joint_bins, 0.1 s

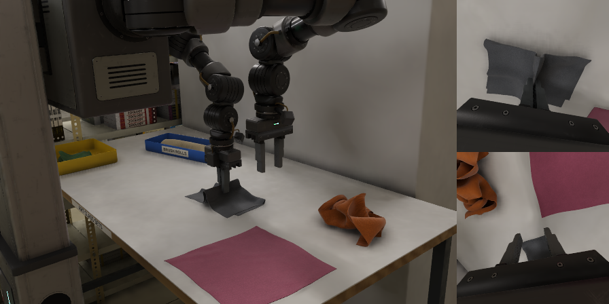R joints 91 17 -113 116 -69 -9 98, 418 -125 163, 0 0 -100, -100 2 0, 45. L joints 79 6 -124 95 -56 -13 0, 429 82 39, 0 0 -100, 4 -100 0, 3. Torso joints 858. Base. Camera -288 -893 514, 58 76 -29, 79 -61 -4

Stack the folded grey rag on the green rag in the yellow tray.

128 128 128 128 128 128 128 105 129 128 129 130 127 128 129 0 128 128 128 128
